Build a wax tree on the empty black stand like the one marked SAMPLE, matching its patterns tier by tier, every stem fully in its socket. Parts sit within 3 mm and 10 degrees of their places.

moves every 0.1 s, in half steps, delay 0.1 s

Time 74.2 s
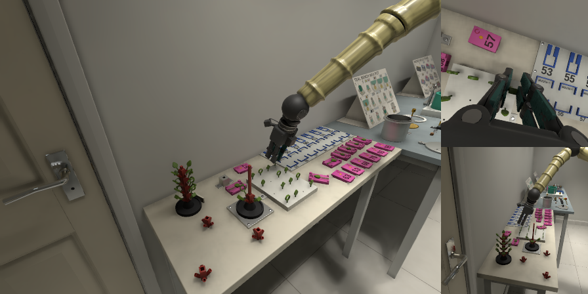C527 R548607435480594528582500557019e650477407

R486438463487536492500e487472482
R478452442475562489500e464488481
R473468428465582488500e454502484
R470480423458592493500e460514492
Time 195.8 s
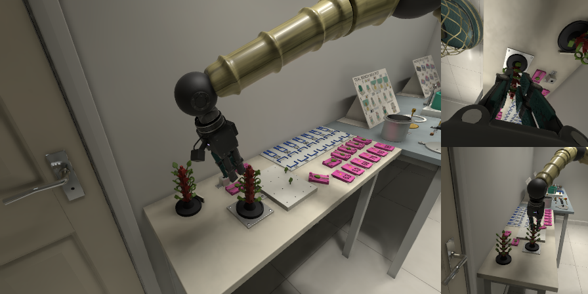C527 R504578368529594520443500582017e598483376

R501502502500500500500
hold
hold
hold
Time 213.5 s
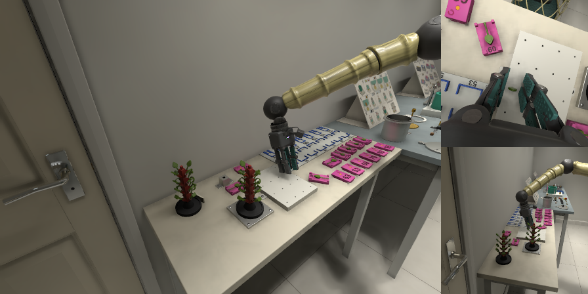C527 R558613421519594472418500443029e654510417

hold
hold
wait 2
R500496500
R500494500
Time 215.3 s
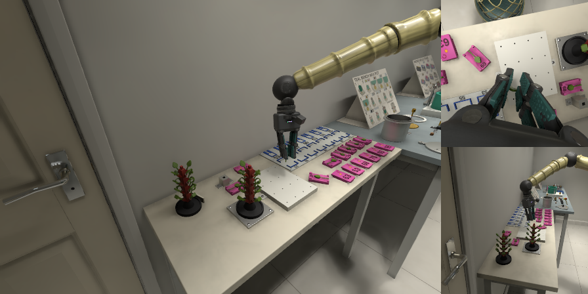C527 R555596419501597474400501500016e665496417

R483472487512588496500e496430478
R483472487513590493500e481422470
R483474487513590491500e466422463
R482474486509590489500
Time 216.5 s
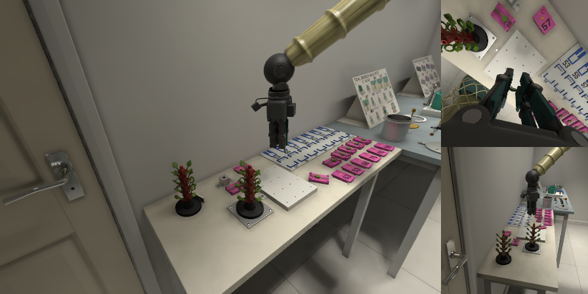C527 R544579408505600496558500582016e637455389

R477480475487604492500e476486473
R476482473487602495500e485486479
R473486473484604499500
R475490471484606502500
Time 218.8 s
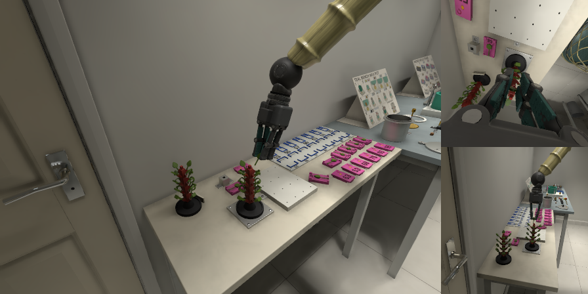C527 R528578389472594480557500418016e627443371

R501504487
R499506491499500498500
R498506494
R497506495
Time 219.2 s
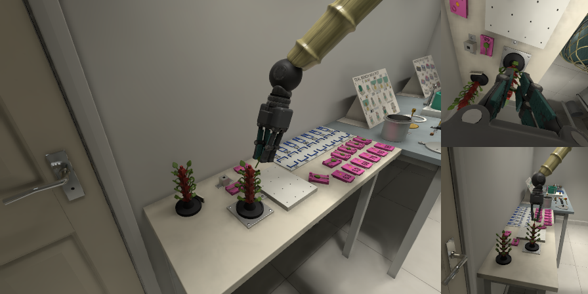C527 R528579387473594480557499418016e626443371

R494508495
R491510494
R491512494
R493508497
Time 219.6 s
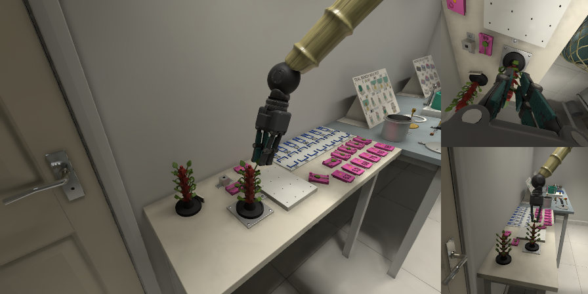C527 R526582386473594480557498418016e623444371

R496504498
hold
hold
hold
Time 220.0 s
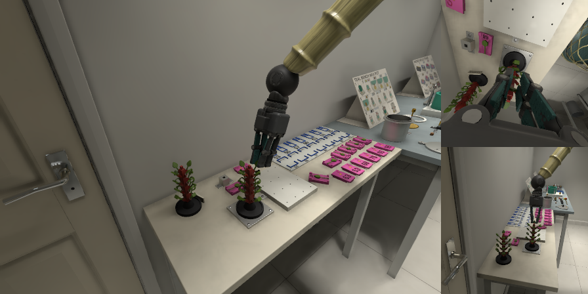C527 R526582386473594480557499418016e623445371

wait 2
R502500499500500500513
hold
R500500500
hold
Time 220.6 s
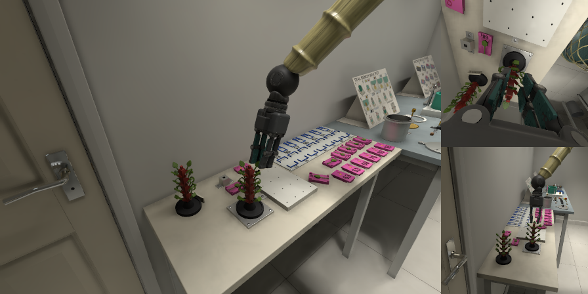C527 R526582386473594480557499418029e623445371

R500498500
R503494500
R509482506
R517464513
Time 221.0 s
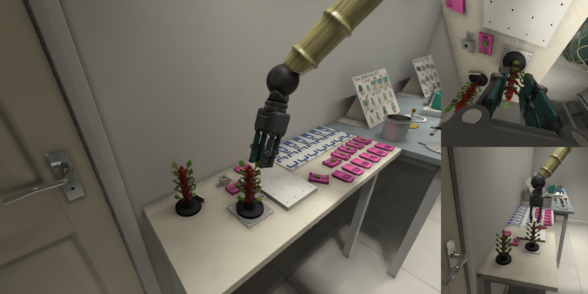C527 R526582386473594479557498418030e623445371

R522446521507500490500e518466477
R526436533523500471500e476454426
R522436541529500462500
R511444536527500466500
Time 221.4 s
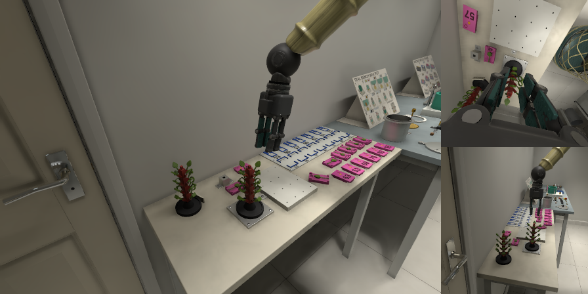C527 R532568393489599492557499418030e621435358

R508462531518500477500
R506480523509500489500
R504492512
R500496503
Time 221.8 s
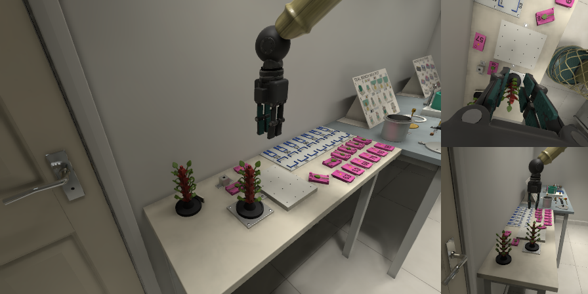C527 R533563398500600500557500418030e616433349

hold
R500500500500500500500
hold
R500500500
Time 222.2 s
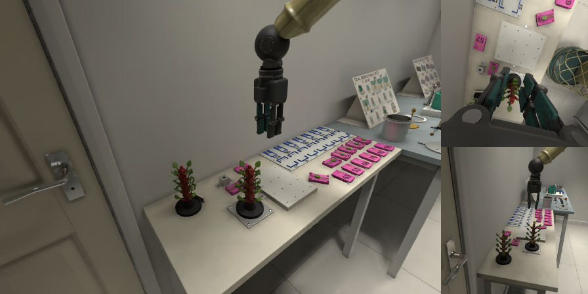C527 R533562398500600500557500418030e616433349

hold
hold
hold
hold
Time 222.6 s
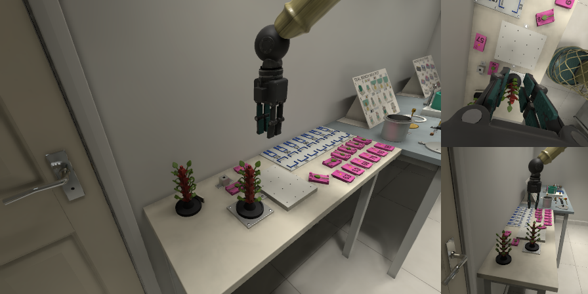C527 R533562398500600500557500418030e616433349

hold
hold
hold
hold
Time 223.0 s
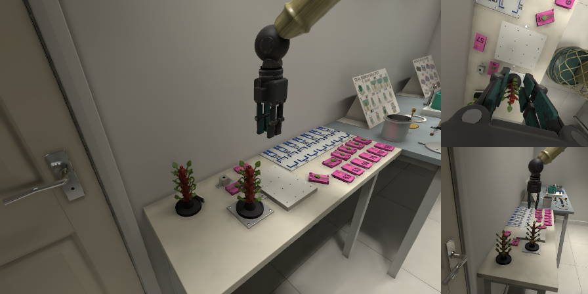C527 R533562398500600500557500418030e616433349

hold
hold
hold
hold
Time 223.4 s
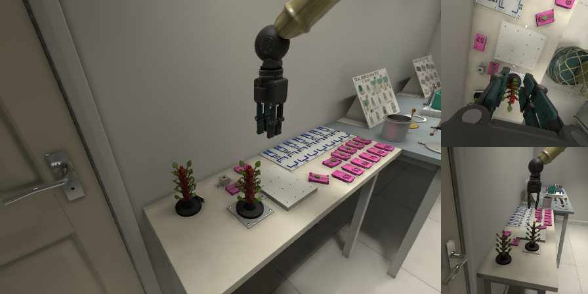C527 R533562398500600500557500418030e616433349

done
